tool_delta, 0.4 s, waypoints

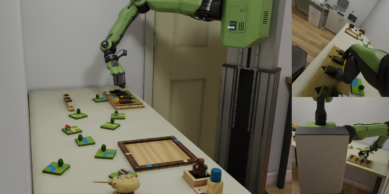R -105 409 1602, 14 99 -5, 31 -10 -95, 7, tips 17 31 107, 19 62 108, 6 43 73, -10 40 65. Base. Camera 463, 1 27 96, 100 -3 0

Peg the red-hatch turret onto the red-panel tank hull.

R477507492500496515504t500498500i499504500m500500502r500500500 B500500500
